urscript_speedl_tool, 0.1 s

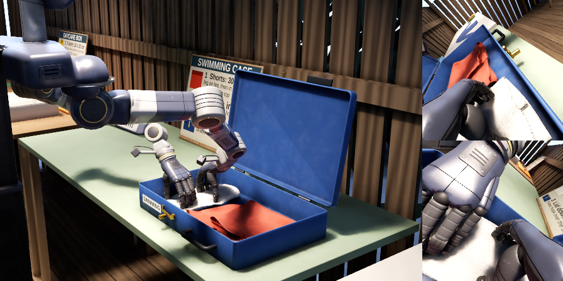R -18 690 1714, -4 100 5, -55 -6 83, 79, tips 15 1 124, 21 95 125, 4 95 125, -12 91 122, -27 92 108. L -122 688 1647, 4 100 -5, -62 7 78, 78, tips 16 3 124, 21 -91 125, 4 -91 125, -13 -91 122, -28 -92 108. Base. Camera 716, 0 28 96, 100 1 0

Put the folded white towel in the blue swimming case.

speedl(in_tool([0.001, -0.009, 0.001, 0.02, -0.04, 0.00]), a=5) # right
rq_move(96) # right
set_thumb([0.001, 0.041, 0.003]) # right
set_index([0.000, -0.020, 0.005]) # right
set_middle([0.000, -0.016, -0.001]) # right
set_ring([0.000, 0.000, 0.000]) # right
set_little([0.000, 0.000, 0.000]) # right
speedl(in_tool([0.002, 0.008, 0.001, 0.00, 0.00, 0.00]), a=5) # left
rq_move(7) # left
set_thumb([-0.005, 0.011, -0.001]) # left
set_index([0.000, -0.013, 0.000]) # left
set_middle([0.000, -0.012, 0.000]) # left
set_ring([0.000, -0.013, 0.000]) # left
set_little([0.002, -0.006, -0.012]) # left
set_base([0.000, 0.000, 0.00])
